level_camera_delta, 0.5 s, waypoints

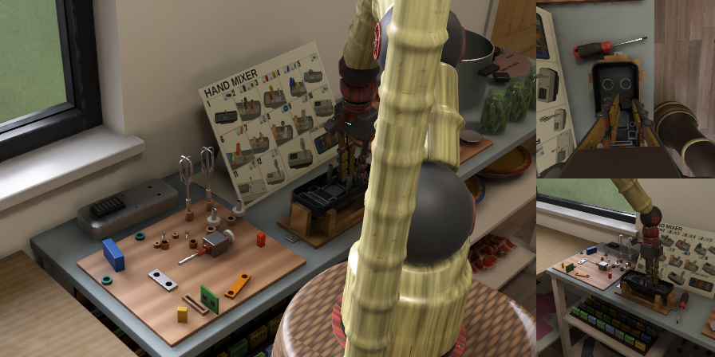R 238 926 1448, 7 100 7, 71 0 -71, 25. Base. Camera 1038, 2 55 84, 100 -5 0

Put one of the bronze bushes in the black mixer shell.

R499484499500500500496 B500500500
